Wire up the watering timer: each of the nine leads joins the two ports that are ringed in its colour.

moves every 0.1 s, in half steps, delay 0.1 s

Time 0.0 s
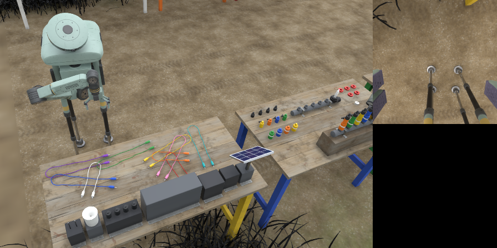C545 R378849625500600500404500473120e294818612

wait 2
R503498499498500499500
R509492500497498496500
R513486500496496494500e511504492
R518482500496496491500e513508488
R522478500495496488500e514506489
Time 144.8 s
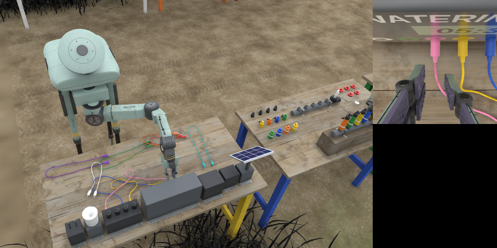C545 R499869513509598481409501459026e467831608

R496494509501502503500
R499500502
R500500500502500501500
R500500500
hold
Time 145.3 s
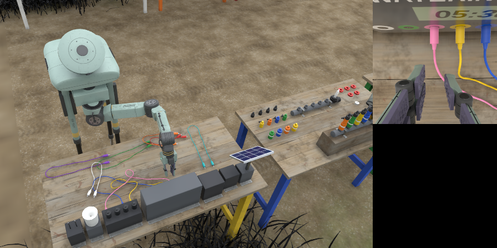C545 R498867516508598482408500460026e466831610

hold
hold
R500502500
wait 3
B500501500
B499504500
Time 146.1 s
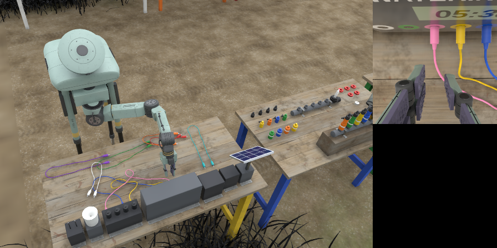C545 R498867516508598482408500460026e466831610

B499509500
R502500501 B498515500
B498519500
B497523500
B496527500
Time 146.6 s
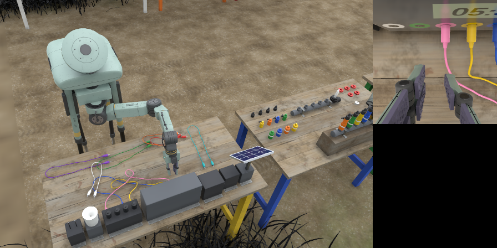C545 R502867519508598482408500460026e471831613

B496531500
B495534500
B495537500
B495539500
B495540500
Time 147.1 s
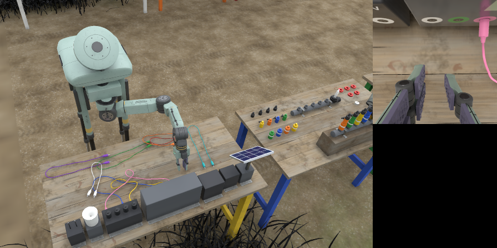C545 R518867528508598482408500460026e486831623

B494542500
B494543500
B494543500
B494543500
B494542500
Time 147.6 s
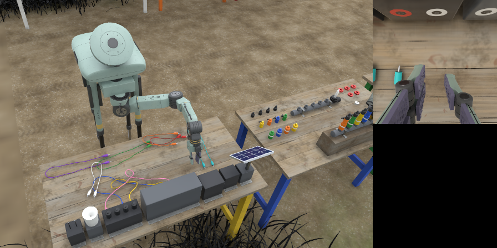C545 R537867541508598482408500460026e506831635

B495541500
B495538500
B495536499
B496533499
B496530500
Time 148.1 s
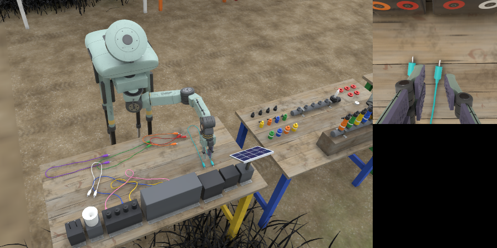C545 R555867552508598482408500460026e524831646

B496525501
B497522500
B498518500
B499513500
B499508500
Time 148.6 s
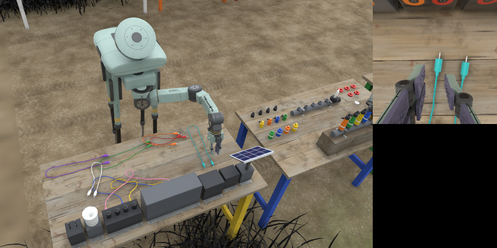C545 R567867560508598482408500460026e536831654

hold
hold
hold
hold
hold
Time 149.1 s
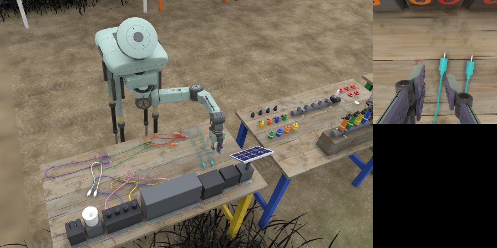C545 R569867560508598482408500460026e537831655

R478500491500502500500
R450502480500504500500
R422502469500506500500e500496491
R403502462501508498500e500492482
R390504456501508498500e500492473
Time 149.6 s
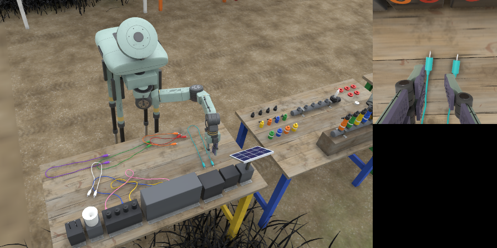C545 R559868557508598482407500462026e537831654

R383504452500510500500e499494464
R380504453502510501500e498490454
R386502456502508501500e496488449
R385504453500510500500e493488441
R385504453500510500500e491492436
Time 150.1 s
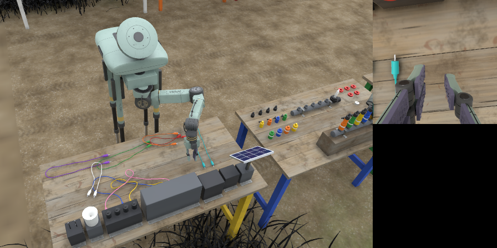C545 R527869545508598482405502470026e537828643

R382504454500510500500e487492430
R385502453500510500500e482486427
R381504452500510500500e476488417
R380504453500508500500e470488415
R384504455500508500500e465488416
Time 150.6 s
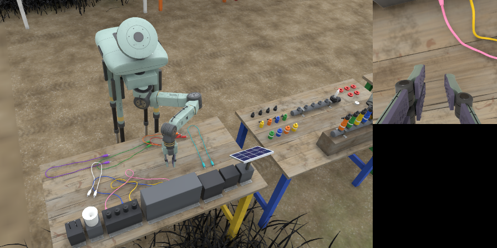C545 R499869534507598482402503478026e532824623

R382502454500510500500e458488413
R387502454500510500500e452492415
R385504453500510500500e442492412
R385504453500510500500e438494417
R380502453500510500500e429494417
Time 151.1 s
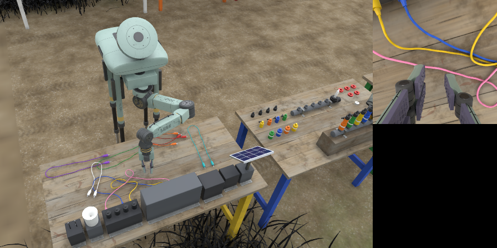C545 R463871521507598482401504487026e519821599

R382502454498510499500e425498421
R382504454498510499500e418502425
R385504453500508500500e411502431
R387504454500508500500e408502438
R384504455498510499500e403504444
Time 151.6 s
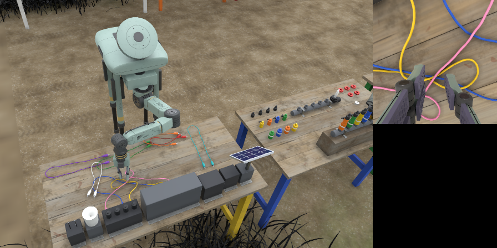C545 R431872509506598482400505496026e496821578

R384504455498510499500e395510447
R392504457498510499500e398510458
R407504462497508501500e408506469
R430502471499506502500
R450502478
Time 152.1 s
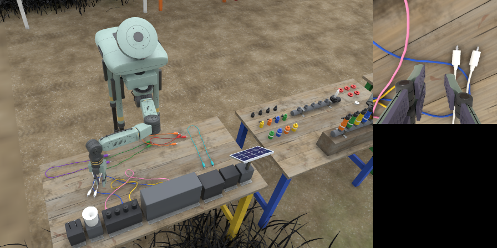C545 R401873498505598482400506505026e467822566

R475500488497502501500
hold
hold
R503500499500500500500
hold
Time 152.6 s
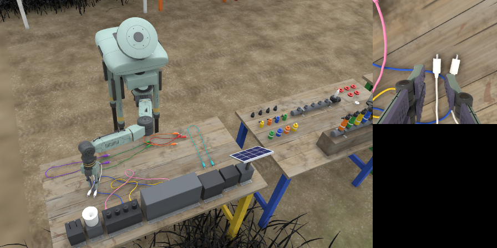C545 R394873496505598481400506507026e460823564

hold
R501518494512500503500
R500538487522500506500
R501556485523500507500
R499558488522502506500
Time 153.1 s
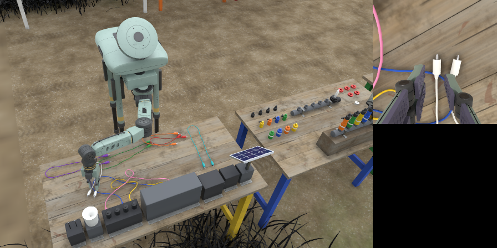C545 R394877494503599489400503507026e457827563

R499552493513502504500
R500540500e499516497
R503524508
R501510516
R501506516
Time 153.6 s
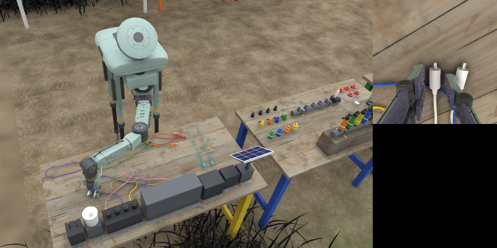C545 R394889493500600500400500508026e453834561

R500504513
hold
hold
R500500500
hold
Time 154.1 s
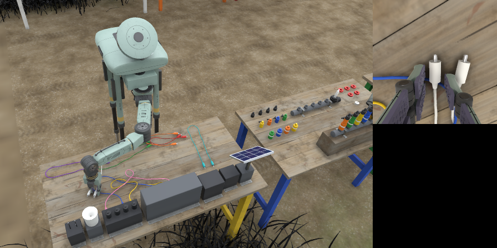C545 R394890496500600500400500508026e456835562

hold
R500500500500500500474
hold
hold
hold
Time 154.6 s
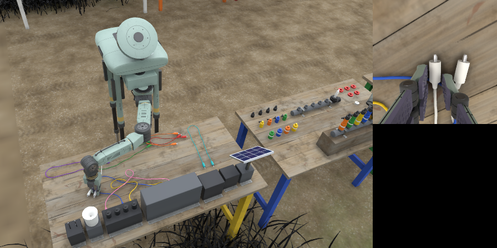C545 R394890496500600500400500508015e456835562

hold
hold
R500498500
R500482500
R500464500
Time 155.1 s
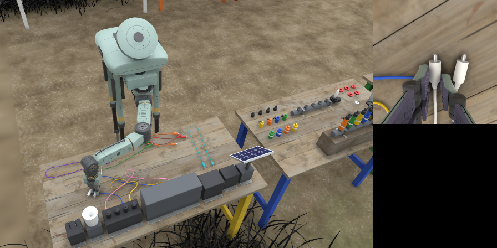C545 R394889496500600500400500508013e456835562

R500448500
R500442500
R500450500e489470504
R500464500
R500482500
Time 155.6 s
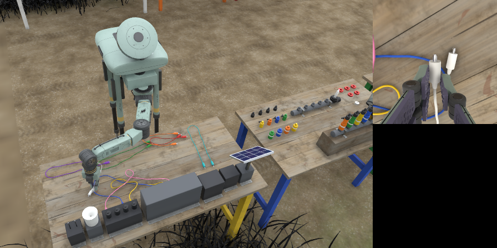C545 R394876496500600500400500508013e455829562

R500494500
hold
hold
hold
hold
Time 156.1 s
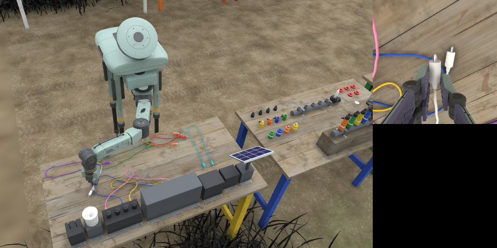C545 R394875496500600500400500508013e454827563

R498500499
hold
hold
hold
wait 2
R500478500
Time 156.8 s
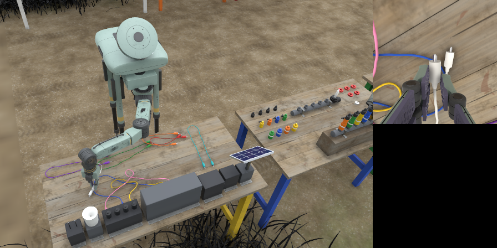C545 R394875496500600500400500508013e454827563

R498452504
R494424517496504500500
R488412534488510501500e525448517
R482412556481516502500
R478416574477522502500
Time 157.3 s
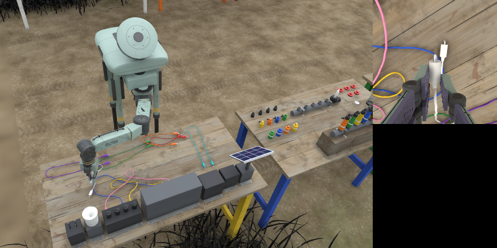C545 R393860500499600495401500511013e455820565

R473420584473524505500
R470424590474526508500
R470430590476526508500e548482521
R468428589473526509500e540488519
R467426591472526511500e532492516
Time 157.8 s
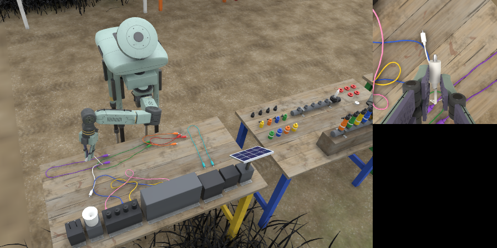C545 R386839522490595472406500533013e471809572

R469424592473526514500e523504507
R470418585472526516500e519500507
R472412576472522517500
R483402554471514519500
R491392531468510520500e509490509
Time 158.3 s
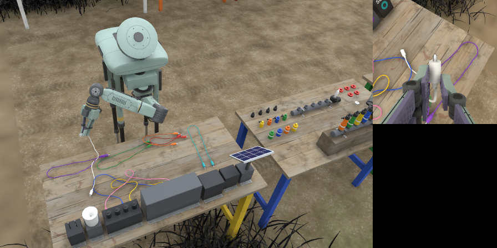C545 R378817546470582452416500554013e478807575

R497394512470504521500e501502498
R499402502473500520500
R500410500473500518500
R502412501473500518500
R500422500477500516500e489502495
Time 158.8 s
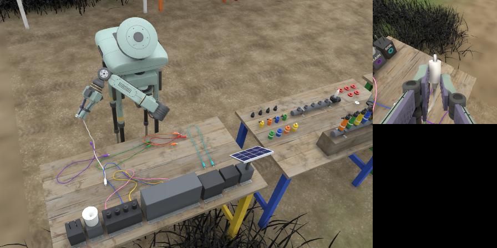C545 R377790550454559434418500557013e479804577

R500426500478500514500e483506490
R500426500477500516500
R502426501477500516500
R501424503477500516500
R499426502478500514500e480504490
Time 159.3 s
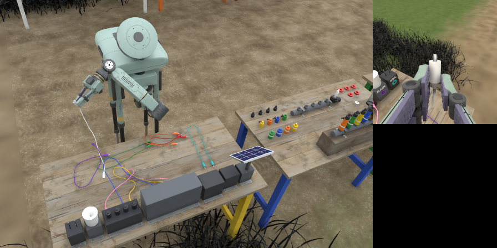C545 R378769550447537424418500557013e478803577

R499438502481500513500e477508487
R500456500487500509500
R502474501493500505500
hold
hold
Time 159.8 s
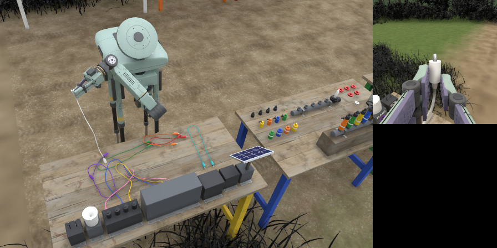C545 R378754551444521420418500557013e475803576

hold
hold
hold
hold
hold
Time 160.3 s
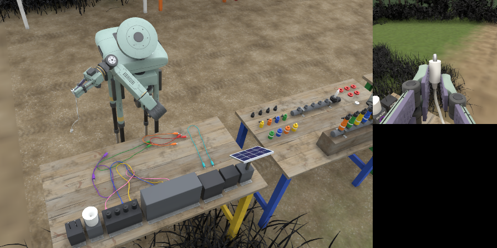C545 R378754551444520420418500557013e475803576

hold
hold
hold
hold
hold
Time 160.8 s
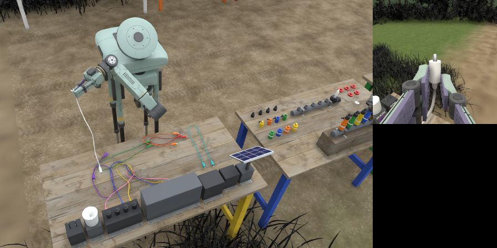C545 R378754551444520420418500557013e475803576

hold
hold
hold
hold
hold
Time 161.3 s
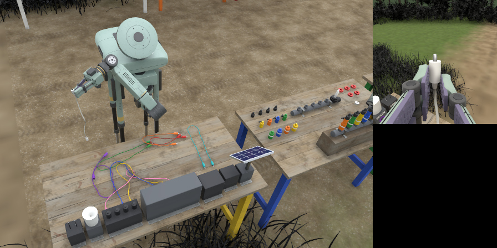C545 R378754551444520420418500557013e475803576

hold
hold
hold
hold
hold
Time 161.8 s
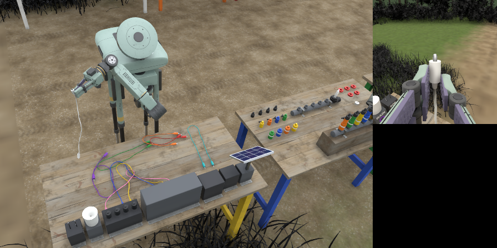C545 R378754551444520420418500557013e475803576

hold
hold
hold
hold
hold
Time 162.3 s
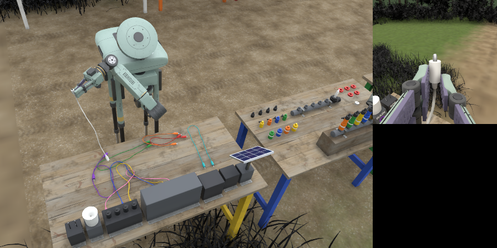C545 R378754551444520420418500557013e475803576

hold
hold
hold
hold
hold
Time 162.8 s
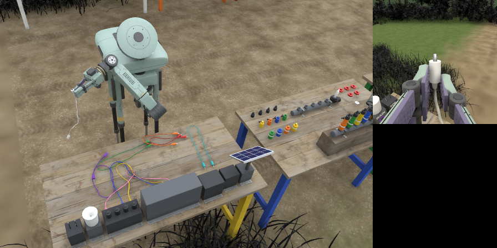C545 R378754551444520420418500557013e475803576

hold
hold
hold
hold
hold
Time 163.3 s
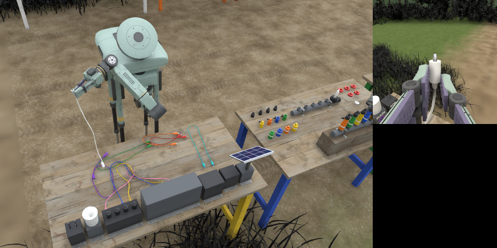C545 R378754551444520420418500557013e475803576

hold
hold
hold
hold
hold
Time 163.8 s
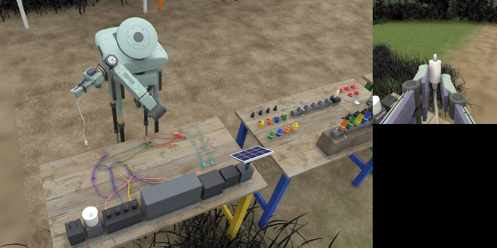C545 R378754551444520420418500557013e475803576

hold
hold
hold
hold
hold
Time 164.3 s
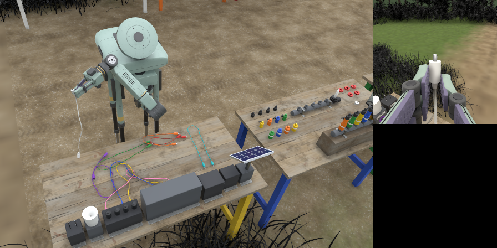C545 R378754551444520420418500557013e475803576

hold
hold
hold
hold
hold
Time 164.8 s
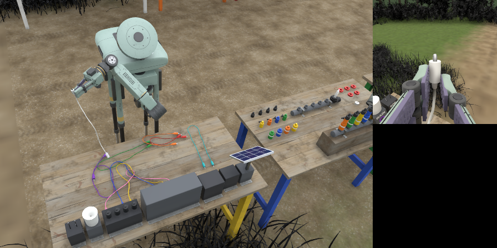C545 R378754551444520420418500557013e475803576

hold
hold
hold
hold
hold
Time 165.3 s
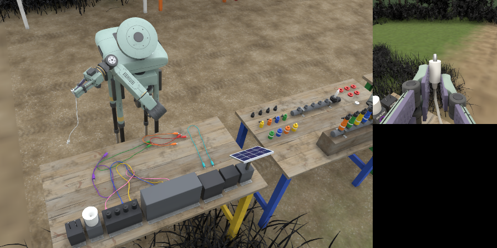C545 R378754551444520420418500557013e475803576

hold
hold
hold
hold
hold
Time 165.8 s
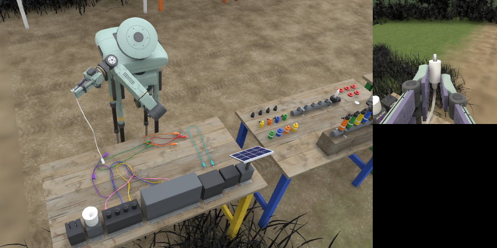C545 R378754551444520420418500557013e475803576

hold
hold
hold
hold
hold
